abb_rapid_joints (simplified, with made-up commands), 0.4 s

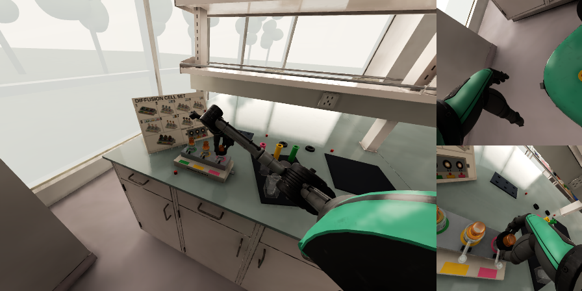R joints 54 40 -33 90 16 -110 78, 572 -369 965, 0 0 -100, 40 -92 0, 45, tips 15 16 124, 24 75 125, 6 76 125, -10 43 56, -22 42 51. L joints -25 9 0 60 3 0 -4, 131 312 419, -13 16 -98, -99 7 14, 96, tips 15 12 123, 21 -106 124, 4 -106 125, -13 -107 122, -28 -104 102. Torso joints 268. Base. Head -32 28. Camera 122 -48 1342, 70 -47 -54, -53 -85 5
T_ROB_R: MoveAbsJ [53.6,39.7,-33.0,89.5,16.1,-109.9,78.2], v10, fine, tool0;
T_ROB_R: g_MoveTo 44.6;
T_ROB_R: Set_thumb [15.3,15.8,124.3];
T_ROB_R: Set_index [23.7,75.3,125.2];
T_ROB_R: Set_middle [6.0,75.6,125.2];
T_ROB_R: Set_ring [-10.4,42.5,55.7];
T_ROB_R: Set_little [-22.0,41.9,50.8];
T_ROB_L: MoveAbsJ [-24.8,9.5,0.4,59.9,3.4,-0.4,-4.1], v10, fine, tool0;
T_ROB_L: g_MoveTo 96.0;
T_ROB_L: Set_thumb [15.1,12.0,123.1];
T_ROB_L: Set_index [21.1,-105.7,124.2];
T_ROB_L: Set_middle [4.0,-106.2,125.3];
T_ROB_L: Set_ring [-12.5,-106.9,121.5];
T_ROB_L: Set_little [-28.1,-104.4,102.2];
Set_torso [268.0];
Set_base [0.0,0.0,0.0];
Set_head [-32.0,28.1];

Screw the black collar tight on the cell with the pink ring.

T_ROB_R: MoveAbsJ [52.3,41.6,-32.3,91.7,18.1,-106.8,74.2], v30, fine, tool0;
T_ROB_R: g_MoveTo 45.4;
T_ROB_R: Set_thumb [15.2,14.6,124.3];
T_ROB_R: Set_index [24.3,75.9,125.1];
T_ROB_R: Set_middle [6.0,76.7,125.2];
T_ROB_R: Set_ring [-10.7,42.7,55.4];
T_ROB_R: Set_little [-21.6,41.7,51.0];
